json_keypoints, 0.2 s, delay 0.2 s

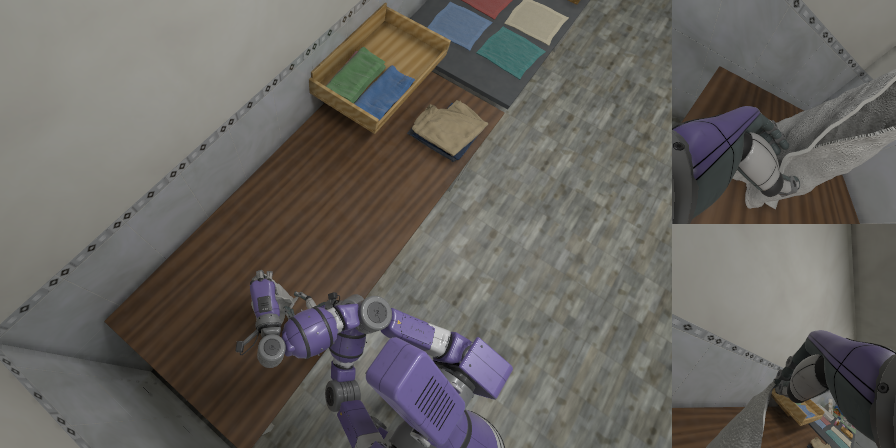R 665 8 472, 53 -47 -71, 53 -47 71, 0, tips 15 44 123, 23 49 125, 7 48 126, -12 47 122. L 601 -28 227, 93 -4 -38, 7 -96 28, 42, tips 15 -18 124, 21 -75 125, 4 -75 125, -12 -77 122. Base. Camera 312 146 1583, 24 -33 -91, -79 -61 2
{"right": {"points": [601.6, 64.9, 556.8, 659.6, 12.7, 465.0, 670.2, 3.3, 479.2], "thumb": [14.9, 44.1, 123.5], "index": [22.7, 49.2, 125.4], "middle": [7.4, 48.3, 125.8], "ring": [-12.3, 46.7, 121.8]}, "left": {"points": [490.1, -22.8, 271.8, 603.3, -57.8, 235.6, 599.0, 1.4, 218.0], "thumb": [15.2, -18.2, 124.3], "index": [21.2, -75.1, 125.4], "middle": [4.0, -75.3, 125.1], "ring": [-12.3, -76.5, 122.0]}, "base": [0.0, 0.0, 0.000]}

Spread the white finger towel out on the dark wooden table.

{"right": {"points": [601.6, 64.9, 556.9, 659.4, 12.8, 465.0, 670.2, 3.2, 479.5], "thumb": [18.6, 71.9, 109.4], "index": [18.2, 28.9, 115.5], "middle": [5.2, 38.6, 120.4], "ring": [-12.3, 47.4, 121.8]}, "left": {"points": [490.0, -22.9, 271.9, 602.8, -52.8, 234.1, 599.3, -3.7, 219.5], "thumb": [15.2, -23.2, 124.3], "index": [21.2, -70.1, 125.4], "middle": [4.0, -69.3, 125.1], "ring": [-12.3, -69.3, 122.0]}, "base": [0.3, 0.1, 0.000]}
